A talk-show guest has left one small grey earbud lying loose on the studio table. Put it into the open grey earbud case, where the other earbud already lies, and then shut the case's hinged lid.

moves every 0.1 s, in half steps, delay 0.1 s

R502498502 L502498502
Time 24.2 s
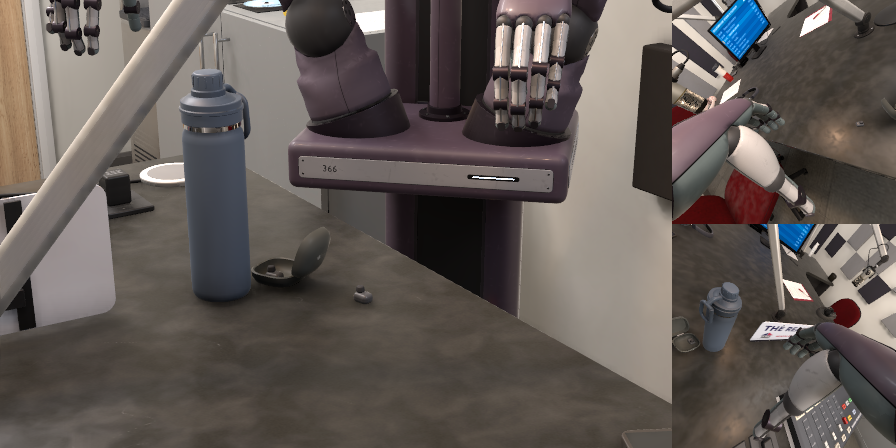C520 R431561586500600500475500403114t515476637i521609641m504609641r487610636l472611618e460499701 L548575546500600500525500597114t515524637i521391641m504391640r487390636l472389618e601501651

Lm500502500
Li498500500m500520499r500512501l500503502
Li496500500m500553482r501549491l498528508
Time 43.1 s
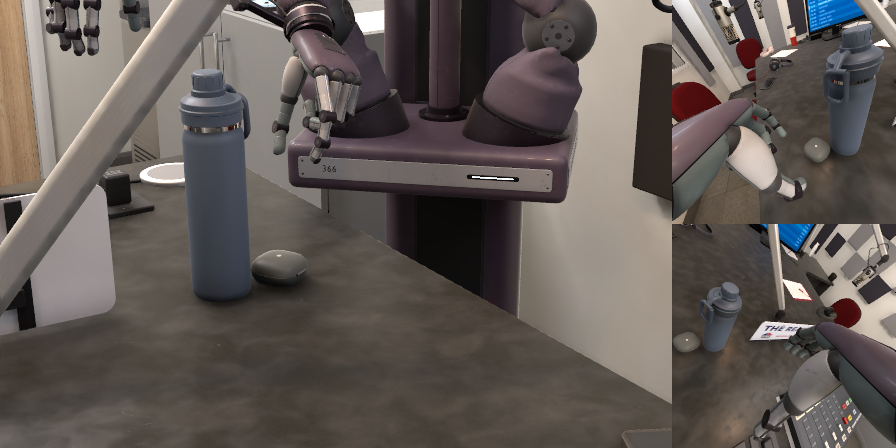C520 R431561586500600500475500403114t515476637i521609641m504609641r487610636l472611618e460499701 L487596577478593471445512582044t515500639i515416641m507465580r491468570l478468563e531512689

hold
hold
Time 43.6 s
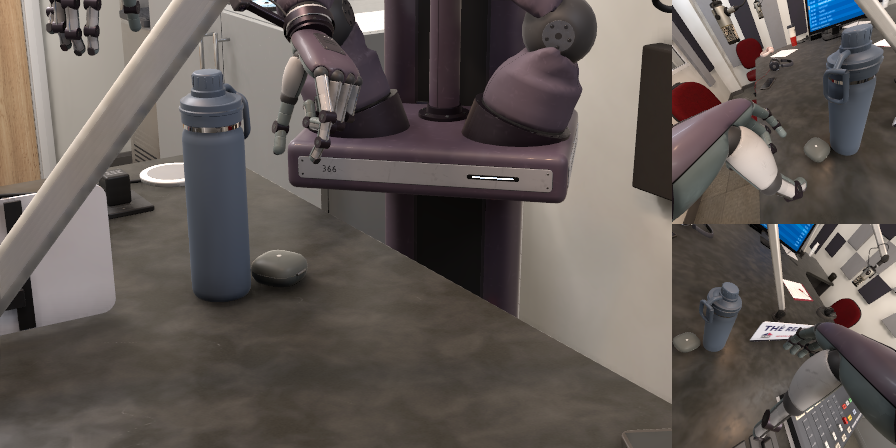C520 R431561586500600500475500403114t515476637i521609641m504609641r487610636l472611618e460499701 L487596577478593471445512582044t515500639i515416641m507465580r491468570l478468563e531512689

done
